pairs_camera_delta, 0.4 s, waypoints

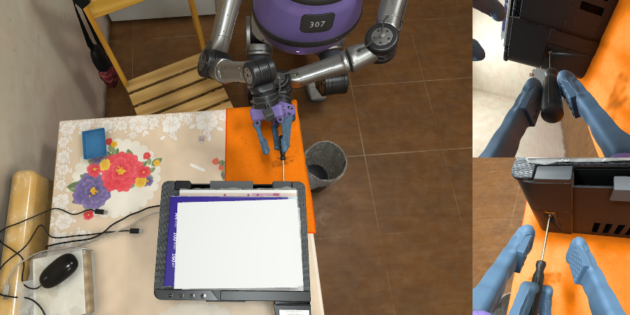R 107 -28 1030, 23 92 32, -93 11 34, 36. L 138 -39 1128, -2 95 -32, -50 27 82, 15. Camera 1142, -2 -32 -95

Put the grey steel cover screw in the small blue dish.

R: position x=+0 y=+0 z=+0 | L: position x=+3 y=+2 z=-1 rotation rx=+0.5 ry=-20.7 rz=+6.6 grip=-15
